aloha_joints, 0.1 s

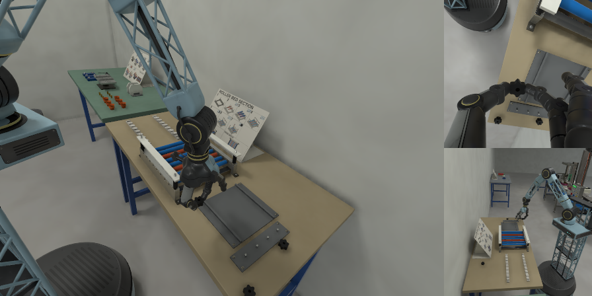R joints 66 37 -2 114 11 26 -71, 313 -554 1001, 8 -2 -100, 99 -10 8, 24, tips 0 -26 175, 30 95 176, 0 21 178, -30 95 176. Torso joints 650. Base. Camera -107 -816 1519, 76 37 -53, 49 -87 10
[1.150, 0.651, -0.029, 1.992, 0.199, 0.459, -1.244, 0.16, 0.000, -0.026, 0.175, 0.030, 0.095, 0.176, 0.000, 0.021, 0.178, -0.030, 0.095, 0.176, 0.650, 0.000, 0.000, 0.000]

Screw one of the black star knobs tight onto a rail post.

[1.202, 0.617, 0.079, 2.021, 0.076, 0.495, -1.499, 0.06, 0.000, -0.002, 0.166, 0.030, 0.095, 0.176, 0.000, -0.013, 0.161, -0.030, 0.094, 0.176, 0.650, 0.000, 0.000, 0.000]
